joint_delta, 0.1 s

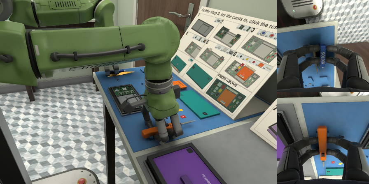R joints -3 -39 39 90 150 97 63, 361 -184 2, 17 0 -99, -1 100 0, 16, tips 18 -17 131, 18 15 131, -18 15 131, -18 -15 132. L joints 2 -35 26 102 149 104 47, 333 198 3, 13 -2 -99, 15 99 0, 14, tips 18 16 131, 18 -15 129, -18 -14 129, -18 15 131. Torso joints 815. Base. Camera 147 -485 350, 36 77 -53, 92 -39 6

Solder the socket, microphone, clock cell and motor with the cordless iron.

R500500500499500499500485t500508494i500487492m500487492r500513491 L497501498498499497504496t500496500i500502501m500501501r500498500 B500500500
